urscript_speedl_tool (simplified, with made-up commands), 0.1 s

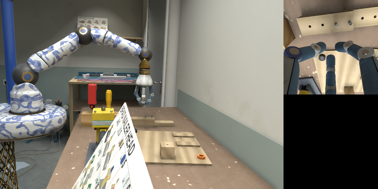R 18 263 1205, -1 100 -1, 84 0 -53, 20, tips 0 -18 146, 15 9 146, -16 9 147. Base. Camera 400, 1 18 98, 100 -3 0

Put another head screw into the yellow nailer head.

speedl(in_tool([0.082, -0.012, 0.124, 0.00, 0.00, 0.00]), a=5)
rq_move(219)
set_thumb([0.000, 0.000, 0.000])
set_index([0.000, 0.000, 0.000])
set_middle([0.000, 0.000, 0.000])
set_base([0.000, 0.000, 0.00])
